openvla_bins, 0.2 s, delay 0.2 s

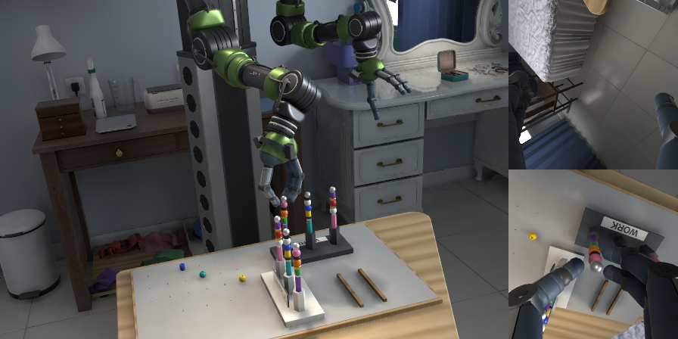R 62 61 1196, 9 92 37, 77 -30 56, 19, tips 0 -18 145, 12 18 147, -12 18 146. L 393 -194 1553, 45 86 -23, -34 40 85, 126, tips 0 75 145, 12 -74 147, -12 -74 147. Base. Camera 670, -9 -93 -37

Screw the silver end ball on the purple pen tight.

128 128 128 122 62 102 39 128 128 128 128 128 128 128 128 128 128 128 128 128 128 128 255 128 128 128 128 128 128 128 128 128 128 128 128
